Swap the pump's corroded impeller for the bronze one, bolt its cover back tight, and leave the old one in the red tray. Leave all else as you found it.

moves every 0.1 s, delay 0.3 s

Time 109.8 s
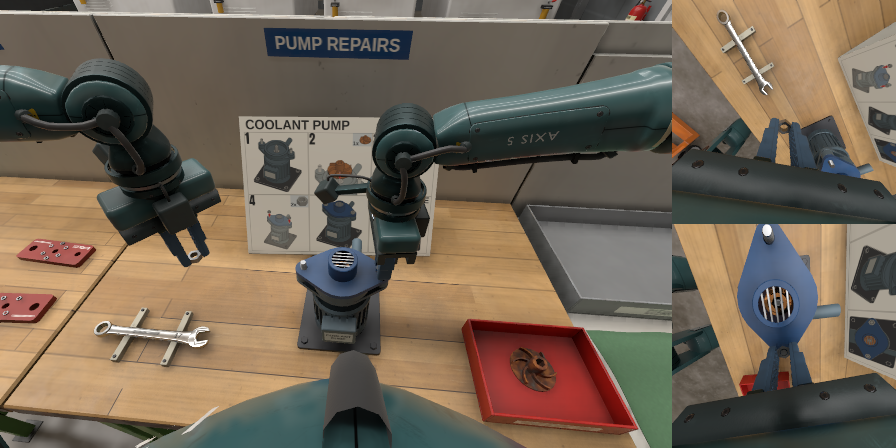C544 R517591319500600500508500600016e588518302 L450580318500600500572500569016e383516283 E503545

R500500501501559499500
R500500502501559499500
R500500502501559499500e495490498
R500500502501559499500
R500500502501559499500
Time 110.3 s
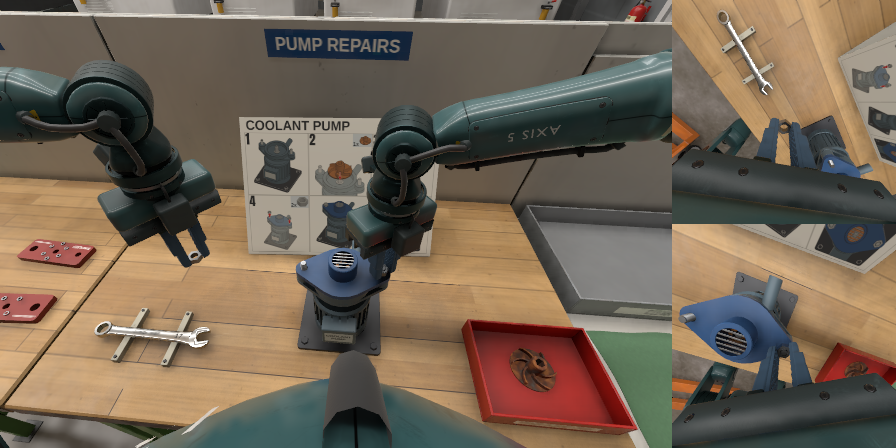C544 R517591319500600500592500539016e587514301 L450580318500600500572500569016e383516283 E503545

R500500502500559499500
R500500502500559499500e492487498
R501500502500552499500
R501500501500541499500
R501500501500526499510
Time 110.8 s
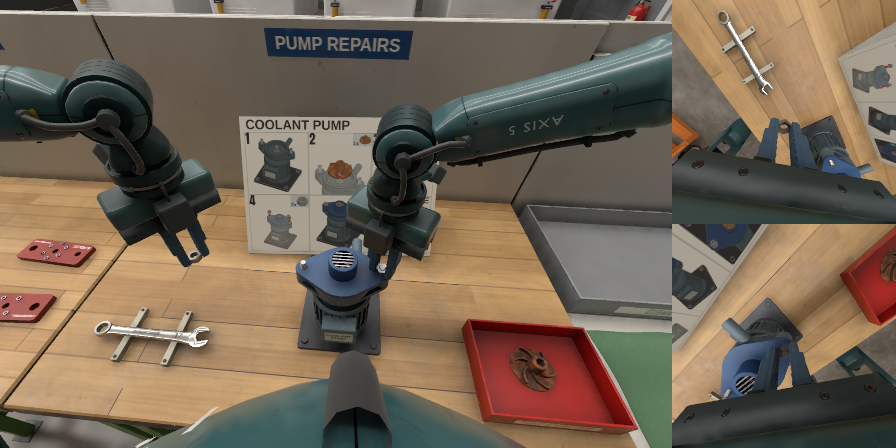C544 R517591319499600499577500436016e585509300 L450580318500600500572500569016e383516283 E503545

R501500501500512499500
hold
R500500500
hold
hold
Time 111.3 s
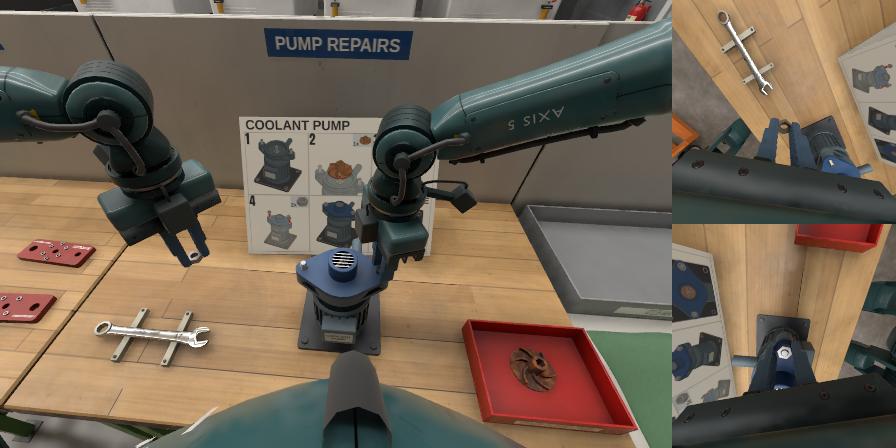C544 R517591320500600500524500403026e583505299 L450580318500600500572500569016e383516283 E503545

R500500500500487500500
R500500500500473500500
R500500500500459501500
R500500500500448501500
R500500500500443500500
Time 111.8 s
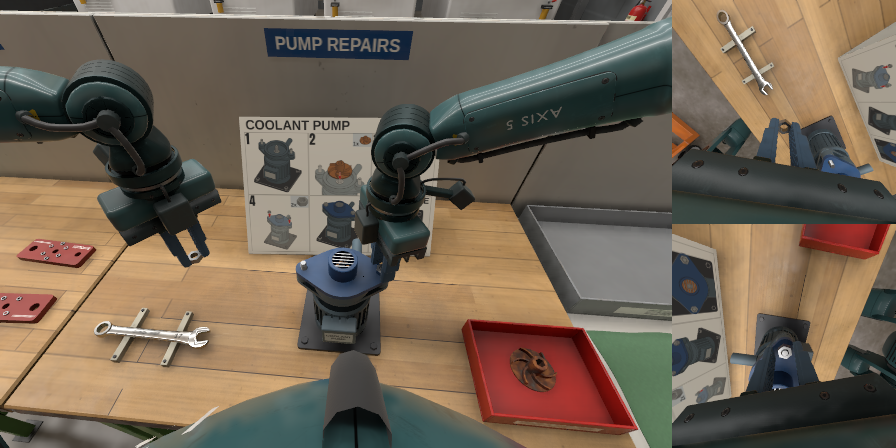C544 R517591320500600500536500407026e583506299 L450580318500600500572500569016e383516283 E503545

R500500500500441500500e503508502
R500500500500441500500
R500500500500441501500
R500501500499441501500
R500500500500441500500e503506501
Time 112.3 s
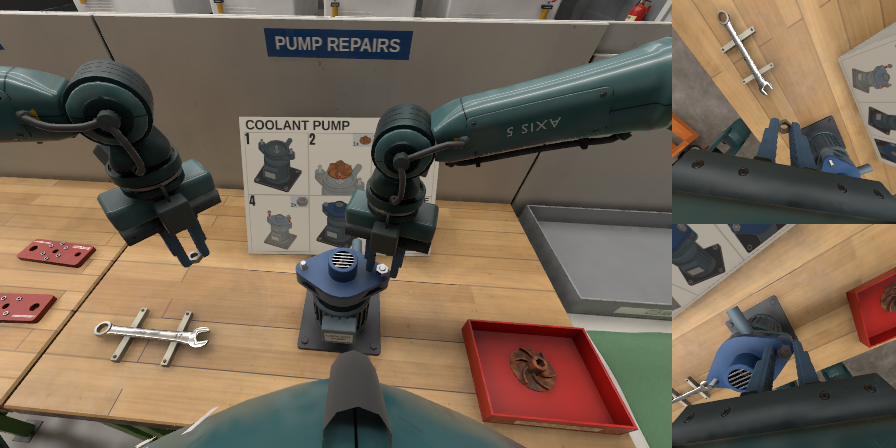C544 R517591320500600500595500468026e586511300 L450580318500600500572500569016e383516283 E503545

R500500500500441500500
R500500500500441500500
R500501500499442501500
R500500500499442501500e503504500
R500500500500441500500
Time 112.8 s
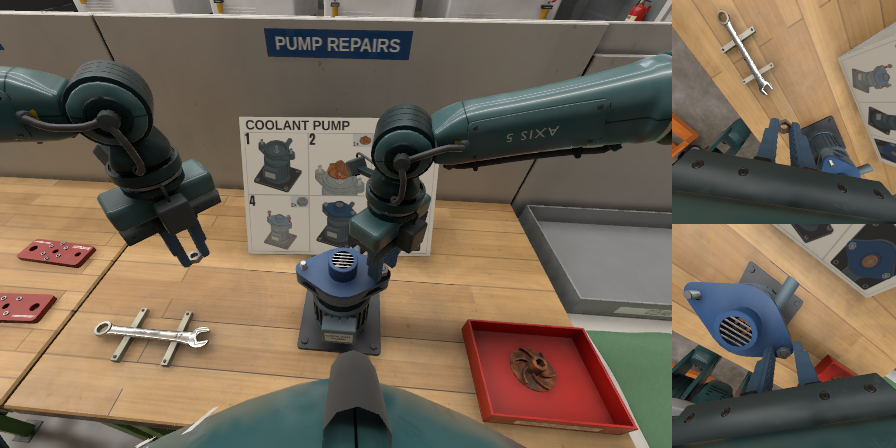C544 R517591320501600500564500577026e587515301 L450580318500600500572500569016e383516283 E503545

R500500500500441500500
R500500500499441501500
R500500500499441501500
R500500500500441501500e502504500
R500500500500441500500
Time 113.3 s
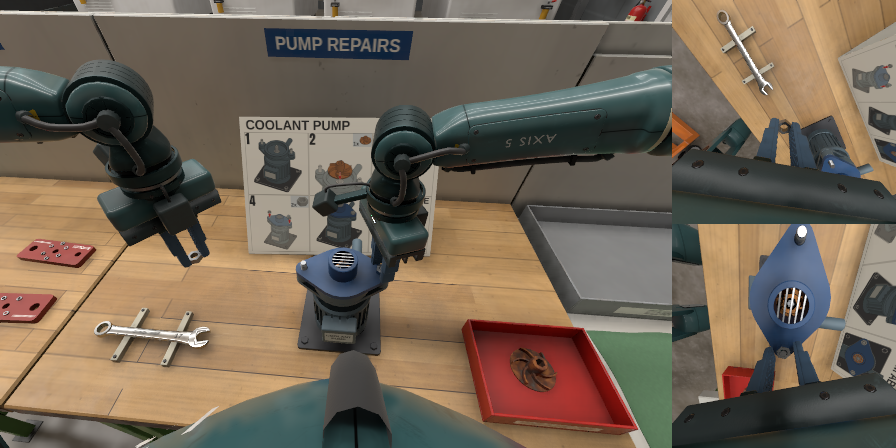C544 R517591320500600500462500592026e588519302 L450580318500600500572500569016e383516283 E503545

R500500500500441500500
R500500500500441501500
R500500500500441501500e501504500
R500500500500443500500
R500500500500454500500
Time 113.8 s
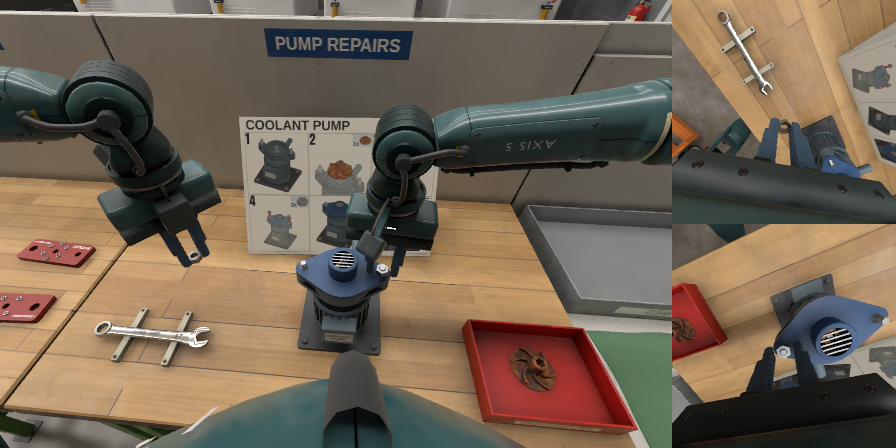C544 R517591320500600500400500509026e589523302 L450580318500600500572500569016e383516283 E503545

R500500500499467500474
R500500500500482500500
R500500500500493500500
R500500500500499500500
hold
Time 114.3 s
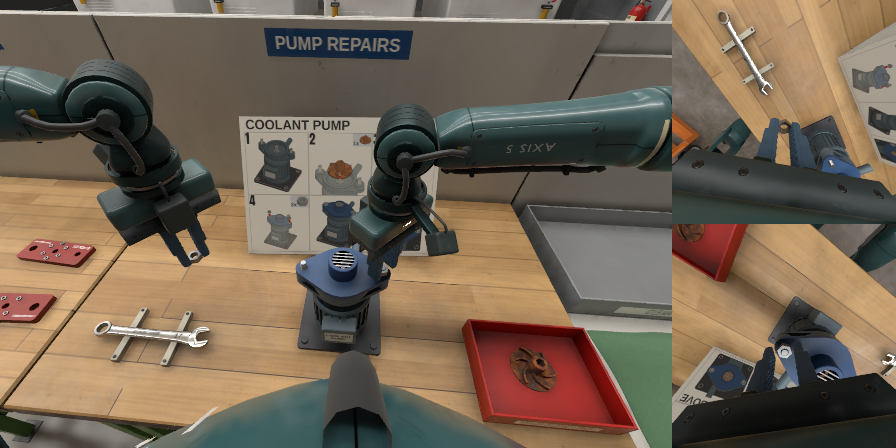C544 R517591320500600500426500432026e590525302 L450580318500600500572500569016e383516283 E503545

hold
hold
hold
R501500500500502500500
R501500500500512500500
